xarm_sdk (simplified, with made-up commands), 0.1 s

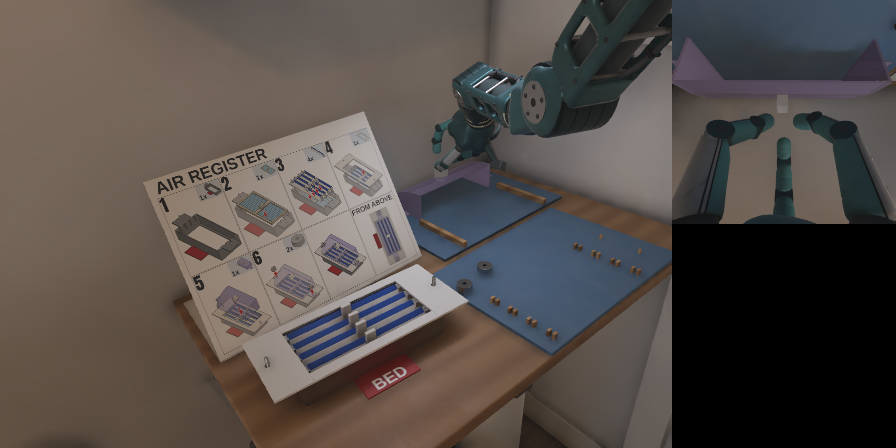R 683 -127 111, 69 15 -71, 16 92 36, 27, tips 0 -22 152, 19 11 152, -19 11 152. Base. Camera -157 422 525, 83 -27 -49, -37 -92 -12
arm.set_servo_cartesian([683.2, -127.2, 111.3, 153.4, 37.5, 152.9])
arm.set_gripper_position(158)
arm.move_thumb(0.0, -22.3, 151.9)
arm.move_index(18.8, 10.8, 152.2)
arm.move_middle(-19.1, 11.0, 152.2)
base.move(0.0, 0.0, 0.0)

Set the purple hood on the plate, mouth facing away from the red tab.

arm.set_servo_cartesian([686.4, -127.3, 106.2, 153.4, 37.5, 153.0])
arm.set_gripper_position(160)
arm.move_thumb(0.0, -22.4, 151.9)
arm.move_index(19.0, 11.2, 152.3)
arm.move_middle(-19.3, 11.4, 152.3)
base.move(-0.1, 0.0, 0.0)
